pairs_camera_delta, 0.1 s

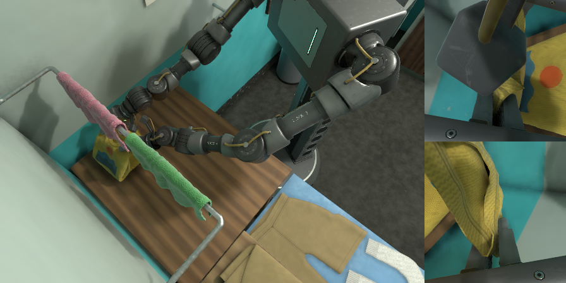R -424 -41 1134, -75 56 35, -41 1 -91, 9. L -338 27 1096, -89 21 40, 41 -1 91, 7. Base. Camera 1882, -2 -46 -89

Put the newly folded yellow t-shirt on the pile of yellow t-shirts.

R: position x=+5 y=-3 z=+3 rotation rx=+0.3 ry=+0.0 rz=+0.0 grip=-5 | L: position x=+4 y=-3 z=+3 rotation rx=+0.2 ry=+0.2 rz=-0.1 grip=-7
